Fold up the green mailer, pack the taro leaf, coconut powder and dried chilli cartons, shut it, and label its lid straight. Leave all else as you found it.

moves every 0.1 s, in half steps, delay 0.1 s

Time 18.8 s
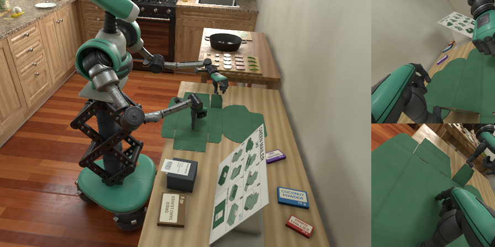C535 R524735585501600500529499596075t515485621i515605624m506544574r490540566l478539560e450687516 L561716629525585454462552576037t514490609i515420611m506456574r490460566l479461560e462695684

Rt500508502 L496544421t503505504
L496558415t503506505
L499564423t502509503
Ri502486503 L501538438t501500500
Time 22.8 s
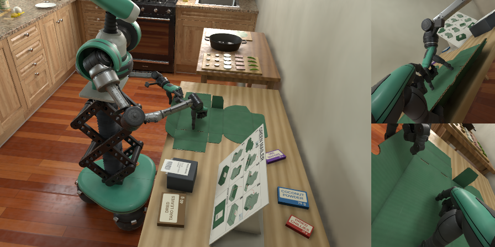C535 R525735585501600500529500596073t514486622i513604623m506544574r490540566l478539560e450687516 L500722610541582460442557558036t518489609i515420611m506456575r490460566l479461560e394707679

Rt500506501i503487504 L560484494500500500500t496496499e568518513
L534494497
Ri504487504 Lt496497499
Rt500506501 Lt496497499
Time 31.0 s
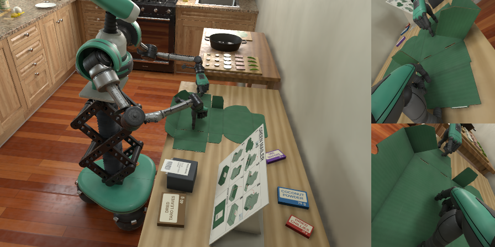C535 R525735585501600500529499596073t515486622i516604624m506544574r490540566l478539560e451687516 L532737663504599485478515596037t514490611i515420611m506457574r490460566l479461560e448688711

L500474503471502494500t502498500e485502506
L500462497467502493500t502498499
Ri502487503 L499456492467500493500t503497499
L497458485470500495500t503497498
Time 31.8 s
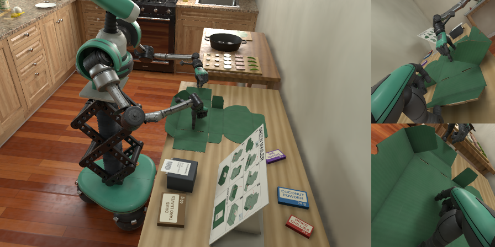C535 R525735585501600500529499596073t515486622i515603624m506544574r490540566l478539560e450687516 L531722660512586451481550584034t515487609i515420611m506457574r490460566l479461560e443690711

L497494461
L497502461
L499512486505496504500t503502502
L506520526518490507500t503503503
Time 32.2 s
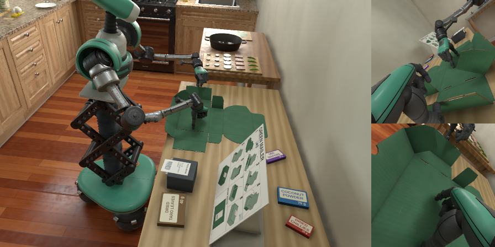C535 R525735585501600500529499596073t515486622i515604624m506544574r490540566l478539560e450687516 L531719655512586451481551584029t517482607i515420611m506457574r490460566l479461560e443691710

L511536549522488508500t503505503
L513552553520490507500t502504503
Rt501506501 L510562540517494504500t497501501
L506566521512498502500t496500500
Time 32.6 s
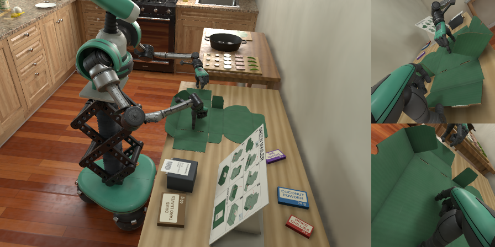C535 R525735585501600500529499596073t515486622i515604624m506544574r490540566l478539560e450687516 L533729665511593465473537589034t519487610i515420611m506457574r490460566l479461560e443689712

L503550505506500502500t496499499
L503524500
hold
hold
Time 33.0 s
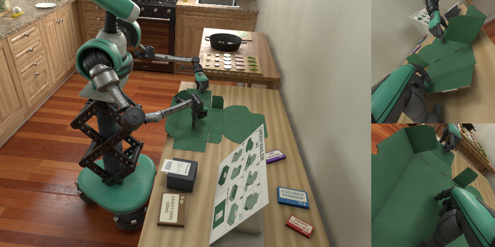C535 R525735585501600500529499596072t515486622i515604624m506544574r490540566l478539560e450687516 L533735666510594467473534590033t515486609i515420611m506457574r490460566l479461560e444690711

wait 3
L506502500
Ri502487503
hold
hold
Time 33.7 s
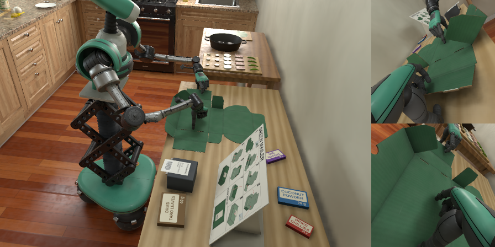C535 R525735585501600500529499596072t515486622i515604624m506544574r490540566l478539560e450687516 L533735666510594467473534590033t515486609i515420611m506457574r490460566l479461560e444690711

hold
hold
Rt500506501
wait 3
L498502475
L496498449498502499500e497506497
L493480444490508497500
L492458451483512496500
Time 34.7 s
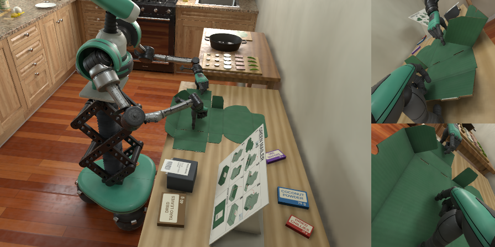C535 R525735585501600500529499596072t515486621i515604624m506544574r490540566l478539560e450687516 L532735661510594467473535590033t515486609i515420611m506457574r490460566l479461560e444690710

L493444455480510496500
Rt500506502 L495438456484504497500
L496436452496502499500
L497440445506500502500
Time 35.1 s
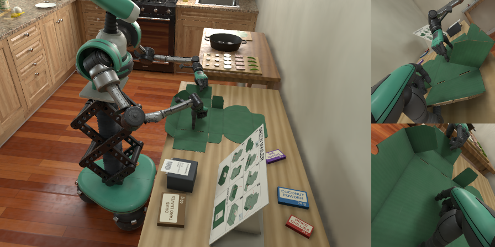C535 R525735585501600500529499596073t515486621i515603624m506544574r490540566l478539560e450687516 L530722649511588455480547586034t515487609i515420611m506457574r490460566l479461560e444691710

L496448436517500504500
L494458427526500506500
L495474417529498509500
Rt501506501 L495490410531498510500r500501499
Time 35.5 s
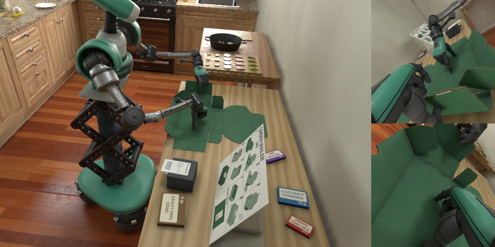C535 R525735585501600501529499596073t514486622i515603624m506544574r490540566l478539560e450687516 L529712639509594466480535591036t513490610i515420611m506457574r490459567l479461560e449688710

L495510407529498509500t505495499
L496522418522498508500t507493499r500502498
L503518481499498504500t508491499
Rt503506502i504488503 L510508550473498501500
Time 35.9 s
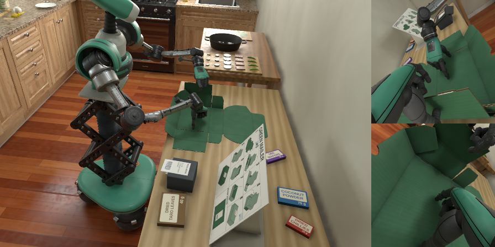C535 R524735585502600500529499596072t514487622i514603624m506544574r490540566l478539560e450687516 L527708622505599489480512597039t511492610i515420611m506457574r490458566l479461559e461685703

L513496590459496499500t508492498
L512478591459498496500t506493497r500502500
L510446574471498497500r500502500
R492522494t501506501i502489503 L508428546487500500500t499500500r500500501
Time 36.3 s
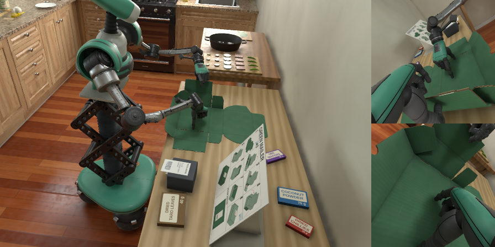C535 R525735585501600501529499596072t515486622i516602624m506544574r490540566l478539560e450687516 L529703638509593465480536591030t519483608i515420611m506457574r490461565l479461559e450685712

R492486494 L506448484507504504500t497504502
R492446488499500502500t502505501 L502480426523506507500t496505503i500499501
R486418467508508496500t500500501i500498501 L497508398530508505500t497509509i500494509r500499500
R476418445516516493500t499498501i498510498 L493522394530508505500t498506508i499495508
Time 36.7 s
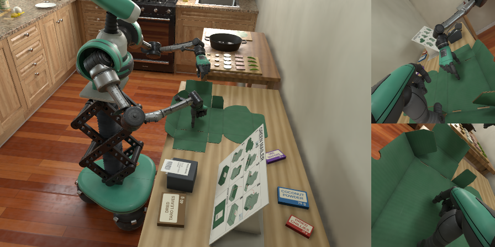C535 R524727584501600501530499596061t516492623i518592627m506544575r490540566l478539560e448685511 L530695631505596472482528594033t516486610i515419611m506457574r490461566l479461559e461682707

R464436431521520491500t499497500i497512497e427474422 L489532396529508503500t499506508i500494509
R461448422525522489500i498509497 L490538400526508504500i500499503
R461454420525522489500i499505498 L494552408523508504500t500504506i500495506
R458458423525522489500t500506501i500497501 L497566424520508501500t501510505i500492504
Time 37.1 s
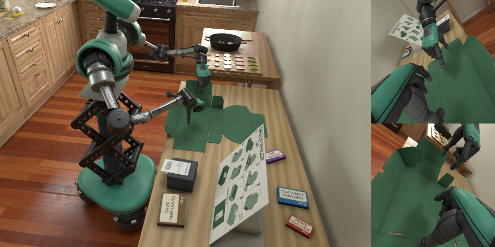C535 R517714569510598516543481588070t515489623i515604624m506544575r490540566l478539560e430678495 L528702610500600493488507599044t515493620i515412621m506457574r490460566l479461559e472682691

R446468433526522488500t500512501i500490501 L498584453513504500500t501514504i500486503
R438482450526518485500t500514500i500484499e393408444 L498590480t499515500i500487499
R444494473520512488500t500513495i500487496e426412461 L498570496t500510499
R457504492514508493500t500512489i500490490 L499542502t499505499
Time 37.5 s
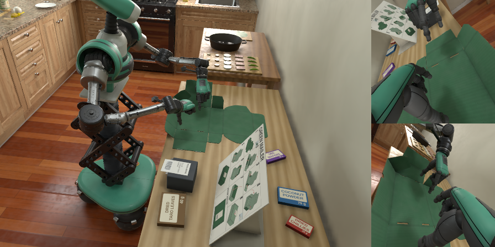C535 R506708556523592531552462576051t515501624i515591625m506544575r490540566l478539560e409661483 L527720601499600501491499600067t515509624i515396624m506457574r490460566l479461559e472686685

R464510499510504495500 L502530501
R466510500508504494500t500502494i500496492e469476497 L502528501500500500500t500501500
R465512502510504495500t500502496i500498497 L500528500
R455514501511504493500t500507497i500494498m500500499r500500499l501500499 L498530499
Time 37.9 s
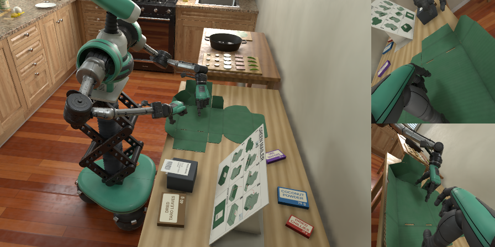C535 R499709556528589536553455571038t516511614i515583615m506544575r490540566l478539560e404655482 L527726602500600501491499600071t515512623i515395624m506457574r490460566l479461559e471687685

R436520498515506489500t500503496i500499498m500499500r499500500l501500500 L498534499
R422524497517508486500t500505498i500495499m500500499r500500499l500500499 L499540502
R444516497512506492500t500508499i501492499m500500497r500500497l500500497 L499538502
R479506500504502498500t500498499i500501498m500501500r500500501l500500501 L500534500
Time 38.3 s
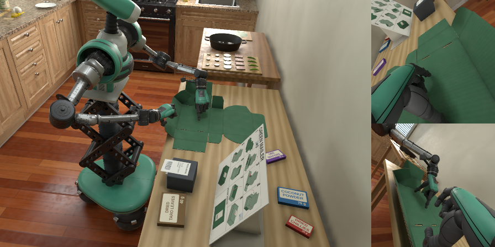C535 R487712556537582544552443563031t516515610i515579612m506543574r490540566l479539559e382669491 L527733602500600501491499600072t515512623i515395624m506457574r490460566l479461559e469689684

Rt500500501i500500499m500499500r500500501l501500500 L503524500i501500500
Rt500502500i500498499m500500498r500501498l500501499
Rt499497499i499503499m500500501r500500501l500500501 Lt499497501
R503502500t500496499r500500501l500500501
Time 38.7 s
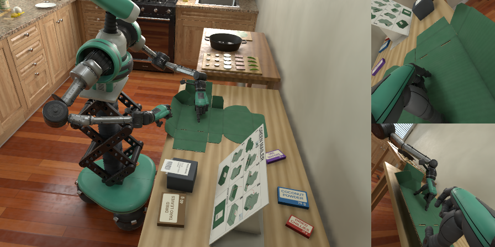C535 R484713557538581545552441562026t515519610i516575611m506543572r490541564l479540558e378671494 L527735601501600499491501600074t516515622i515396624m506457574r490460566l479461559e469690684

Li500498499
Ri500502500 Lt498495501
Rt500499500 Li500497499
R506502500 Lt498494502
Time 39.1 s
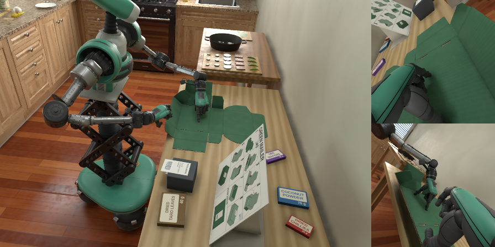C535 R484713557538581545552441562033t516514610i515580610m506544574r490540566l479539559e378671494 L527735601501600499491501600074t516515622i515396624m506457574r490460566l479461559e469690684

hold
Lt499493502
hold
Lt498493502
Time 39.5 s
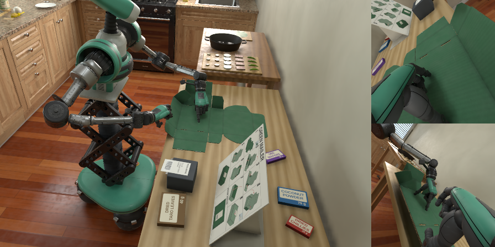C535 R484713557538581545552441562034t515513609i515580610m506544574r490540566l479539559e378671494 L527735601501600500491500600074t516514622i515394624m506457574r490460566l479461559e469690684

R502516501501502498500 L500522503
R494548508504504498500 L500526503t498493502
R497568513505504497500 L500530503t498492502i501499500
R515568516507502495500
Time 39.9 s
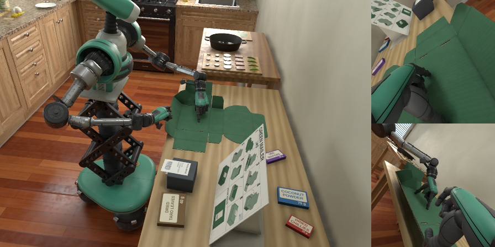C535 R483720558540580545553440560034t515513609i515580610m506544574r490540566l479539559e376677499 L527735601501600500491500600074t515514623i515394623m506457574r490460566l479461559e469690684

R538552514505498497500
R552528510503492497500
R557502504501488498500e563522488 Li501500500
R558478499501488498500e566506477 Lt498491503
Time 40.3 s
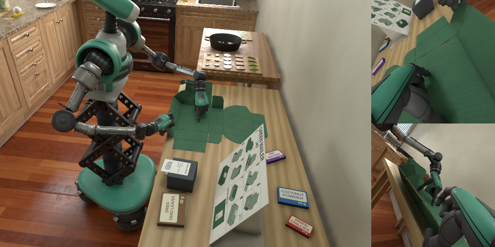C535 R490728561541577549548436560034t515513609i515580610m506544574r490540566l479539559e386687502 L527735601501600500491500600074t516514622i516394623m506457574r490460566l479461559e469690684

R560468501500488500500
R560470509500488503500 Lt498490503
R560474522502488501500
R553480537500484500500 Li500499500
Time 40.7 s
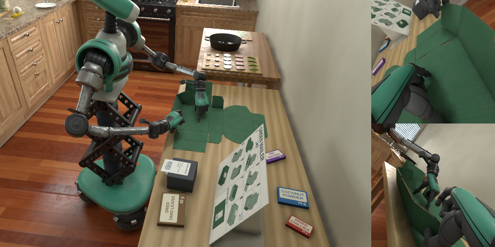C535 R502722563536577553543436564034t516513610i515580610m506544574r490540566l479539559e401688499 L527735601501600500491500600073t515514623i515394624m506457574r490460566l479461559e469690684

R538484551500480500500t499501500 Lt498490503
R521488559500480500500t498501500 Lt498489503
R502494562500482500500
R484500562500482500500t499502499
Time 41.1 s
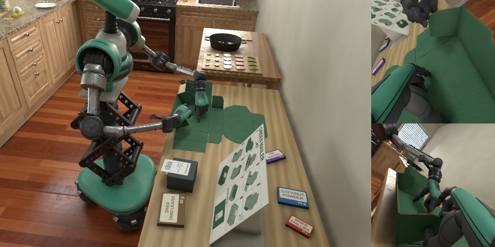C535 R508719573529577557534436568036t515512610i515580610m506545575r490540566l479539559e411691501 L527735601501600500491500600073t515513623i515394623m506457574r490460566l479461559e469690684

R473508556500482500500t500501499 Li500501500
R466516550500482500500
R461524543502482501500e499508507
R459532533502486501500t501500500 Lt497489503i500502501
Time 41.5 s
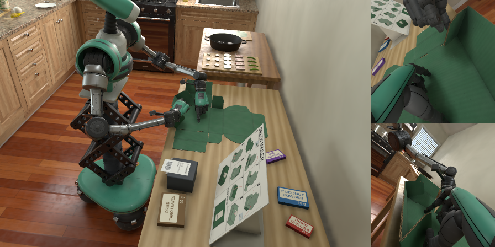C535 R500720586520577561523436573034t514514609i515580610m506544574r490540566l479539559e414694504 L527735601501600500491500600073t515513623i515393623m506457574r490460566l479461559e469690684

R481518516499492502500t502500500
R525478492497502503500
R557446467493510502500 Li500502501
R562438448489514504500
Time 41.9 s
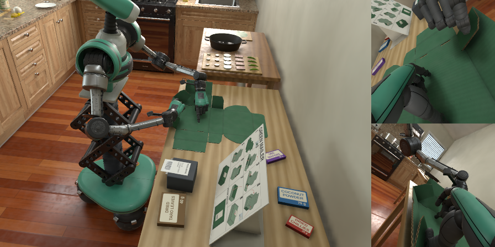C535 R498721589517577561521437575034t515514609i515580610m506544574r490540566l479539559e414694504 L527735601501600500491500600073t515513623i515393623m506457574r490460566l479461559e469690684

R556446434484514507500 Lt498488503i501503501
R552458423479512509500
R556472422479510509500
R569494428479508509500
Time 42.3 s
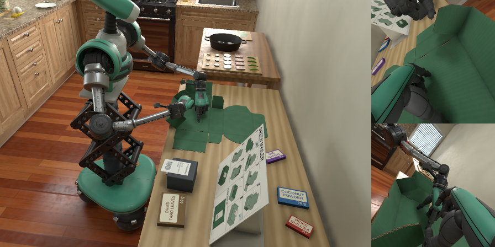C535 R511709573519586548531449580034t516514609i515580610m506544574r490540566l479539559e423683496 L527735601501600500491500600073t515513623i515395624m506457574r490460566l479461559e469690684

R580510434479508509500 L500530503
R586518436481506510500
R586522439482506509500 Li500502501
R584524441481508507500e566484522 Lt497486504
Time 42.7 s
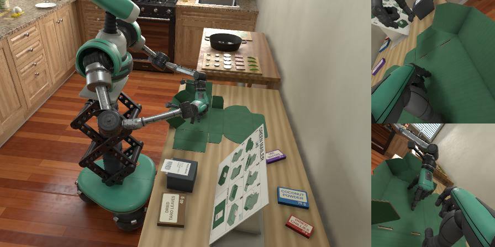C535 R527711558515593534538463585034t516514609i515580610m506544574r490540566l479539559e436681499 L527735601501600500491500600073t515514623i515395624m506457574r490460566l479461559e469690684

R583532445482512509500e563482525
R581546454484518510500 Lt498486504
R577562465485524508500
R569570474488526505500
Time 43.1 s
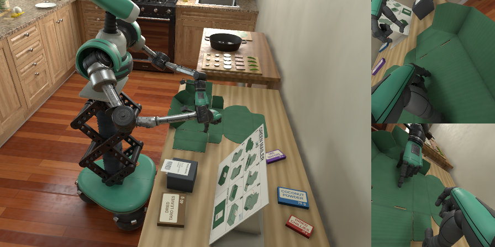C535 R544719547511597521549476584034t516514609i515580610m506544574r490540566l479539559e449679506 L527735601501600500491500600073t515513623i515394624m506457574r490460566l479461559e469690684

R555572484490524502500
R532572493493514502500 Lt498486503
R514566499497506500500
R504554501 Li501503501
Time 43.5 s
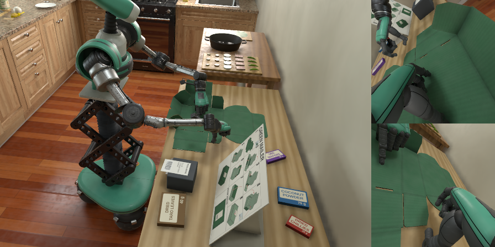C535 R552732543510598514560482578034t516514609i515580610m506544574r490540566l479539559e453680511 L527735601501600500491500600073t515513623i515394624m506457574r490460566l479461559e469690684

R504536501 Lt498485503
R504518501t500499501
hold
Lt498485504i501505502
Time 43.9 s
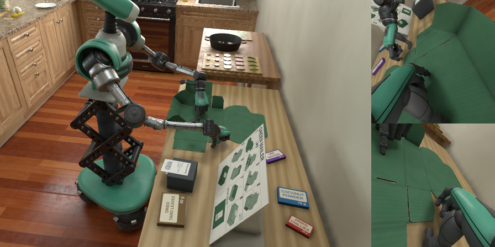C535 R552737543511598513561483577033t516514608i515580610m506544574r490540566l479539559e454682514 L527735601501600500491500600073t515513623i515393623m506457574r490460566l479461559e469690684

R504516501502500501500t499499502
hold
Rt499498502 Li501505502
R505514507502500501500
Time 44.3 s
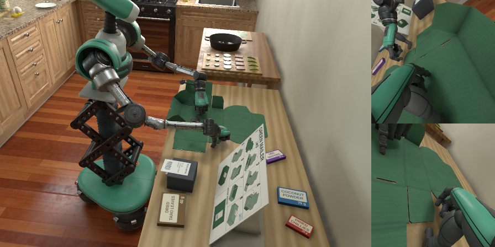C535 R552737544511599513561483577033t516514608i515580610m506544574r490540566l479539559e454682514 L527735601501600500491500600072t515512623i515394623m506457574r490460566l479461559e469690684

R508512515496502505500t499498503
R511510525495502506500t499499503 Lt499485504i501505502
R509512529496500505500
R506512524
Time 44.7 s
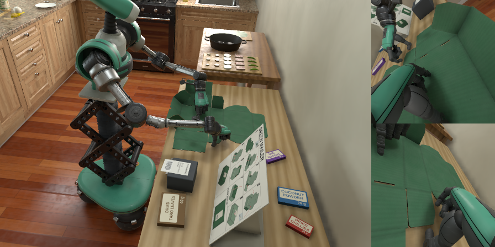C535 R553737547508599509563488577035t513512610i515580610m506544574r490540566l479539559e456681515 L527735601501600500491500600072t515512623i515394624m506457574r490460566l479461559e469690684

R504510514505500497500 Li501505502
R502504507514500493500t503501501
R502492501518498489500t504502500 Lt499485503
R502478501523498485500t505503500 Li501505502
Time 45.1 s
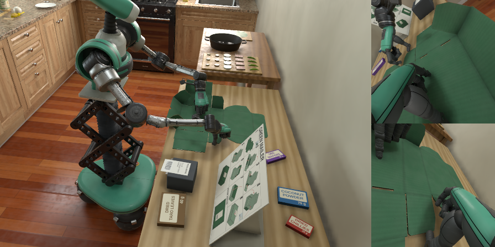C535 R554736548511599513562483577037t512511611i515580610m506544574r490540566l479539559e454683514 L527735601501600500491500600072t515513623i515394624m506457574r490460566l479461559e469690684

R502464504527500481500t506503499
R501458511528500479500t506504498
R501456517527500481500e475514489
R502460525521500484500t506505497
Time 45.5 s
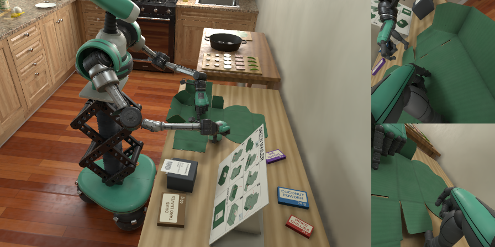C535 R554728548525592530558462572036t513511611i515580610m506544574r490540566l479539559e448686511 L527735601501600500491500600073t515513622i515394624m506457574r490460566l479461559e469690684

R504468532519500487500 Lt498484504i501505502
R504476532516500490500
R506486534511500493500t504501500 Lt498483504
R507490532
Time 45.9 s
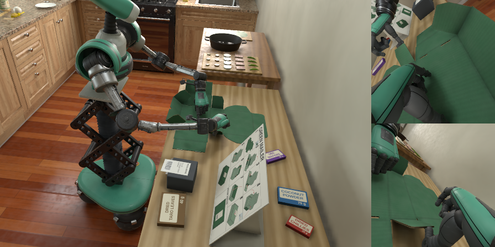C535 R554721555532586540553449567032t518515608i515580610m506544574r490540566l479539559e446688512 L527735601501600500491500600072t515513623i515394624m506457574r490460566l479461559e469690684

R508494531t501500500
R508500525
Rt499500501
R505502504t499499501 Li500506502
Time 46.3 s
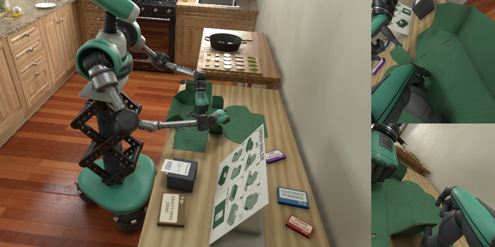C535 R555719560533585541553447566032t519515608i515580610m506544574r490540566l479539559e446689513 L527735601501600500491500600072t515513623i516394624m506457574r490460566l479461559e469690684

Rt498499501
Rt498500501
R504504498t497500500
Rt497500500 Lt498483504
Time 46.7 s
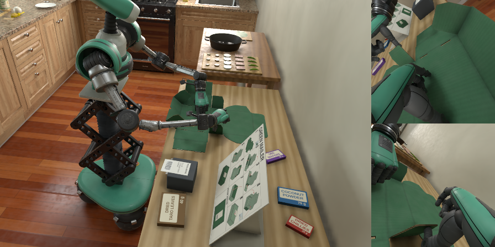C535 R555719561533585541553447566034t517514609i515580610m506544574r490540566l479539559e446689513 L527735601501600500491500600072t515513623i515394624m506457574r490460566l479461559e469690684

R505506497
hold
hold
R506504500t501500500
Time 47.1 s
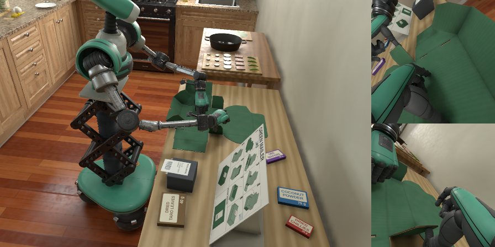C535 R555719560533585541553447566034t515513609i515580610m506544574r490540566l479539559e446689513 L527735601501600500491500600072t515512623i515394624m506457574r490460566l479461559e469690684

hold
R506504502
R508508525t501500500
R510510553 Lt498484504
R513514568
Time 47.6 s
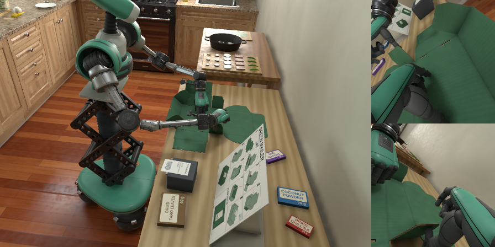C535 R556720566533585541553447566034t515513609i515580610m506544574r490540566l479539559e448689516 L527735601501600500491500600072t515512623i515394624m506457574r490460566l479461559e469690684

R513520568t502500500
R512534563
R512544554 Lt498485503
R509556545
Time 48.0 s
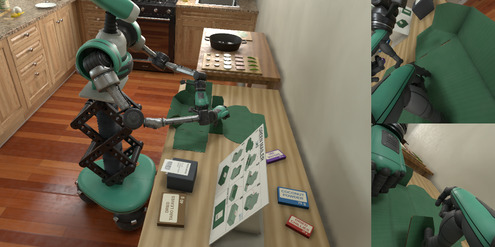C535 R557726580533585541553447566034t517513609i515580610m506544574r490540566l479539559e451692523 L527735601501600500491500600072t515512623i515394624m506457574r490460566l479461559e469690684

R508558531
R503510497e500498497
R498456462499500502500t501500500e492482457
R499436431499500502500 Lt498484504
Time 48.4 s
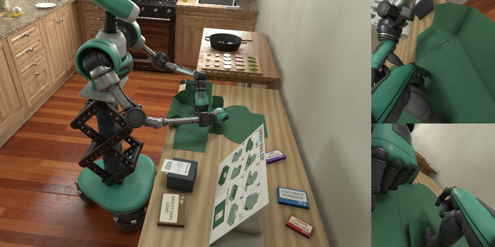C535 R557727580533585540553448567034t517514609i515580611m506544574r490540566l479539559e451692523 L527735601501600500491500600073t515513623i515394624m506457574r490460566l479461559e469690684

R490450413496500505500t499500500
R476466404496496505500t498500500
R461478407495490506500
R447492414492486506500
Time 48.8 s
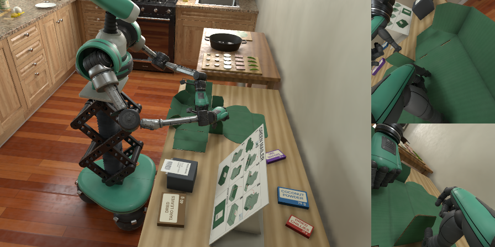C535 R551718561529588538553452570034t516514609i515580611m506544574r490540566l479539559e445687511 L527735601501600500491500600072t515513623i515394624m506457574r490460566l479461559e469690684

R437504420488486508500
R430518428485486511500e453476447
R426524432484486513500
R425528434481486513500
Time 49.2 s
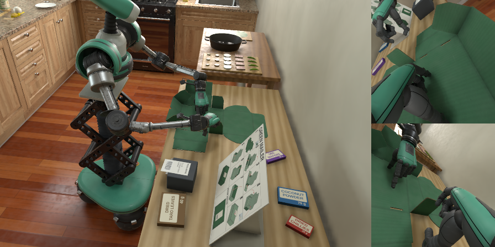C535 R536720544520593532548462579033t516514609i515580611m506544574r490540566l479539559e435683500 L527735601501600500491500600072t515513623i515394624m506457574r490460566l479461559e469690684

R427530435480488514500
R431536436480490514500
R439542435481492513500
R462552455487496510500
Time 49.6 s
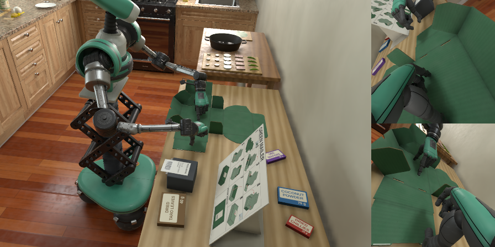C535 R520727530510598519545479587033t516514609i515580611m506544574r490540566l479539559e425677492 L527735601501600500491500600072t515513623i515394624m506457574r490460566l479461559e469690684

R484562479
R498560496497500503500
R506546500
R506526500
